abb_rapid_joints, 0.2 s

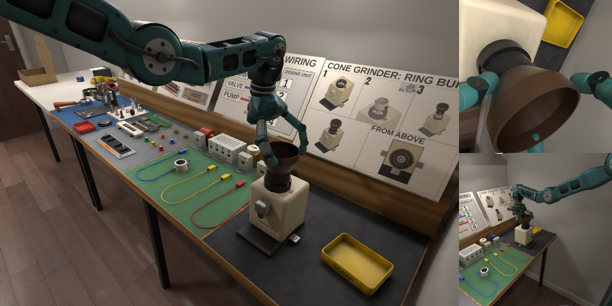R joints 5 51 42 4 -93 96, 616 -123 1036, -11 -57 -81, -14 -80 58, 81, tips 0 -49 152, 40 23 152, -43 25 152. Torso joints 835. Base. Camera 166 -449 1355, 57 65 -49, 75 -67 -1
MoveAbsJ [4.9,51.4,42.2,4.4,-93.3,95.6], vmax, fine, tool0;
g_MoveTo 80.6;
Set_thumb [0.0,-48.9,152.0];
Set_index [40.4,23.3,152.0];
Set_middle [-43.5,25.1,152.3];
Set_torso [835.2];
Set_base [0.0,0.0,0.0];

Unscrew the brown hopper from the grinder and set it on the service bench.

MoveAbsJ [4.9,43.2,58.9,3.5,-103.3,73.9], vmax, fine, tool0;
g_MoveTo 65.6;
Set_thumb [0.0,-27.5,147.5];
Set_index [14.9,8.2,144.3];
Set_middle [-15.0,8.4,144.5];
